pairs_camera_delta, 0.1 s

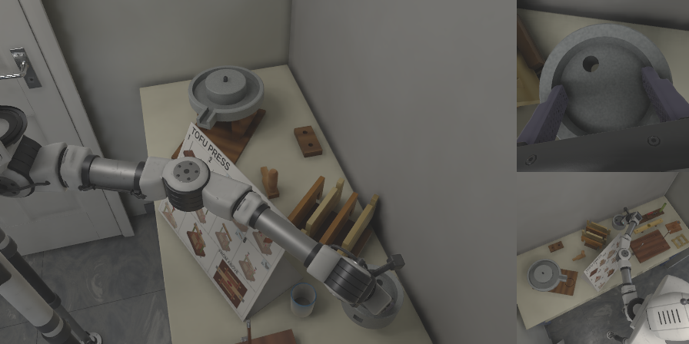R 257 264 957, 43 31 84, 60 60 -53, 78. Base. Camera 1020, 0 -66 -75

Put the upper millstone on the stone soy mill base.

position x=-1 y=-58 z=-30 rotation rx=+0.5 ry=-2.6 rz=-3.7 grip=+14
